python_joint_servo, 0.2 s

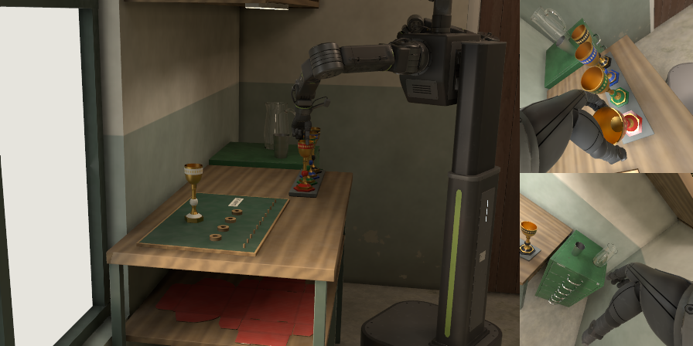R joints 145 88 -125 122 -91 70 -159, 441 -339 1185, 0 0 -100, 97 26 0, 81, tips 13 -10 103, 18 89 104, 3 90 105, -11 90 102, -24 88 86. L joints 97 76 -122 120 78 -52 2, 391 300 943, -25 25 -94, -67 65 35, 65, tips 13 0 104, 20 -78 105, 5 -78 105, -8 -33 54, -18 -33 49. Torso joints 800. Base. Camera -1011 2184 1394, 63 -74 -23, -76 -65 1
right.servo_j([2.524, 1.532, -2.188, 2.134, -1.585, 1.228, -2.773])
right.gripper.move(0.081)
right.move_thumb(0.013, -0.010, 0.103)
right.move_index(0.018, 0.089, 0.104)
right.move_middle(0.003, 0.090, 0.105)
right.move_ring(-0.011, 0.090, 0.102)
right.move_little(-0.024, 0.088, 0.086)
left.servo_j([1.696, 1.323, -2.122, 2.096, 1.361, -0.901, 0.040])
left.gripper.move(0.065)
left.move_thumb(0.013, 0.000, 0.104)
left.move_index(0.020, -0.078, 0.105)
left.move_middle(0.005, -0.078, 0.105)
left.move_ring(-0.008, -0.033, 0.054)
left.move_little(-0.018, -0.033, 0.049)
torso.move(0.800)
base.move(0.000, 0.000, 0.000)

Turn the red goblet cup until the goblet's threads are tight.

left.servo_j([1.686, 1.331, -2.125, 2.183, 1.070, -1.010, 0.944])
left.move_index(0.020, -0.077, 0.105)
left.move_middle(0.005, -0.079, 0.105)
left.move_ring(-0.008, -0.033, 0.055)
